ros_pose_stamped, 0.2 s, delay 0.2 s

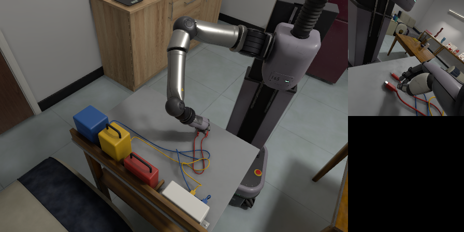R 357 -244 51, -28 1 -96, -18 98 6, 4, tips 13 31 105, 20 48 105, 5 48 105, -8 34 56. Base. Camera 992 -169 788, -65 -20 -73, -36 93 7
pose: {position: {x: 0.3572, y: -0.2437, z: 0.0507}, orientation: {x: 0.092, y: -0.986, z: -0.018, w: 0.141}}
gripper: {position: 0.0044}
thumb: {thumb_x: 0.0130, thumb_y: 0.0309, thumb_z: 0.1046}
index: {index_x: 0.0197, index_y: 0.0480, index_z: 0.1054}
middle: {middle_x: 0.0050, middle_y: 0.0479, middle_z: 0.1051}
ring: {ring_x: -0.0083, ring_y: 0.0342, ring_z: 0.0558}
base: {forward: 0.0000, left: 0.0000, turn_left: 0.000}

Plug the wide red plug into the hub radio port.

pose: {position: {x: 0.3573, y: -0.2436, z: 0.0500}, orientation: {x: 0.091, y: -0.986, z: -0.019, w: 0.139}}
gripper: {position: 0.0163}
thumb: {thumb_x: 0.0110, thumb_y: 0.0170, thumb_z: 0.1045}
index: {index_x: 0.0200, index_y: 0.0484, index_z: 0.1056}
middle: {middle_x: 0.0050, middle_y: 0.0484, middle_z: 0.1058}
ring: {ring_x: -0.0083, ring_y: 0.0342, ring_z: 0.0559}
base: {forward: 0.0000, left: 0.0001, turn_left: 0.000}
